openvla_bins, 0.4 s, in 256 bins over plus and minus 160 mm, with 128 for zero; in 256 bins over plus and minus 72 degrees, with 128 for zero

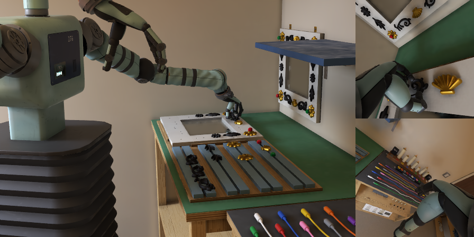R -77 -92 788, 3 97 25, 98 2 -21, 81, tips 13 -10 103, 18 89 104, 3 90 105. L 234 2 1856, 4 97 22, -73 18 -66, 17, tips 14 -19 90, 15 -58 91, 5 -38 53. Base. Camera 495, -3 -97 -24

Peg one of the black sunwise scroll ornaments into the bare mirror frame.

128 128 128 128 128 128 255 128 128 128 128 128 128 128 128 128 128 125 127 128 128 128 3 128 128 128 128 128 128 128 128 128 128 128 128
